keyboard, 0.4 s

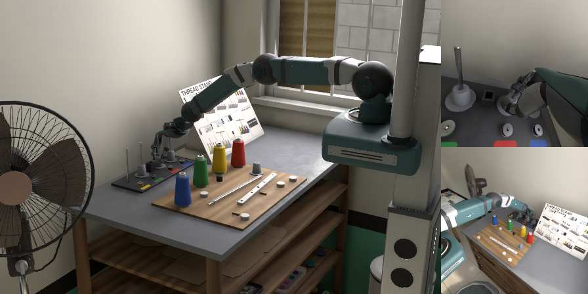R -223 799 2093, -23 96 -15, -57 -1 82, 20, tips 15 30 124, 24 64 125, 6 65 125. Base. Camera 846, 0 34 94, 100 0 0

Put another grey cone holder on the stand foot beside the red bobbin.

> a1 z8 thumb -1 -15 3 index 1 9 1 middle 0 12 3
